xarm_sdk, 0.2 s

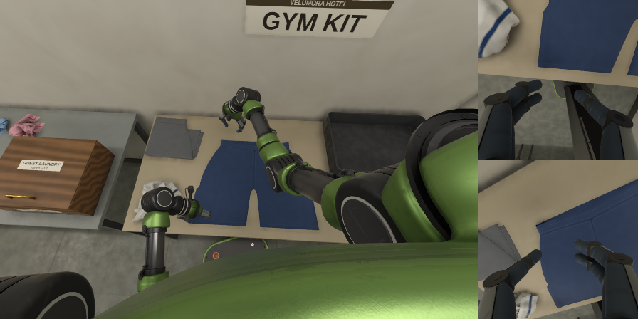R 663 -145 203, 0 0 -100, -60 -80 0, 49, tips 0 -34 145, 12 33 146, -12 33 146. L 290 109 203, 0 -1 -100, -32 -95 0, 50, tips 0 34 146, 12 -33 147, -12 -33 147. Base. Head -16 64. Camera 96 -13 1029, 42 -12 -90, -28 -96 0
right.set_servo_cartesian([662.7, -145.0, 202.8, 179.9, 0.0, -37.0])
right.set_gripper_position(333)
right.move_thumb(0.0, -34.0, 145.2)
right.move_index(11.5, 32.6, 146.3)
right.move_middle(-11.5, 32.6, 146.3)
left.set_servo_cartesian([289.7, 109.4, 202.7, 179.7, -0.1, -18.8])
left.set_gripper_position(335)
left.move_thumb(0.0, 34.0, 145.6)
left.move_index(11.5, -32.9, 146.8)
left.move_middle(-11.5, -32.9, 146.8)
base.move(0.0, 0.0, 0.0)
head.move(-16.0, 64.0)

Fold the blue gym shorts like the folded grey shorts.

right.set_servo_cartesian([661.7, -145.9, 203.1, 180.0, 0.0, -37.0])
right.set_gripper_position(337)
right.move_thumb(0.0, -34.2, 145.3)
right.move_index(11.5, 32.9, 146.2)
right.move_middle(-11.5, 32.9, 146.2)
left.set_servo_cartesian([288.9, 108.5, 203.0, 179.8, -0.2, -18.8])
left.set_gripper_position(338)
left.move_thumb(0.0, 34.2, 145.6)
left.move_index(11.5, -33.1, 147.0)
left.move_middle(-11.5, -33.1, 147.0)
base.move(20.9, 31.2, 0.0)
